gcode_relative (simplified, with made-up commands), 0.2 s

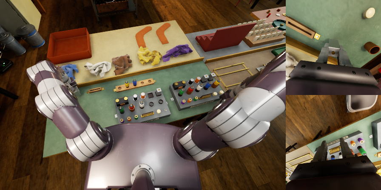R 269 -449 232, 1 -1 -100, -1 100 -1, 41. L 451 510 83, 0 1 -100, -60 80 1, 30. Base. Head 0 62. Camera 6 1 866, 47 0 -88, 0 -100 0

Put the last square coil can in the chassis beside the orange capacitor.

T2 G91 G1 X-1.2 Y-43.0 Z10.1 A-0.2 B0.1 C-1.3 S20.0
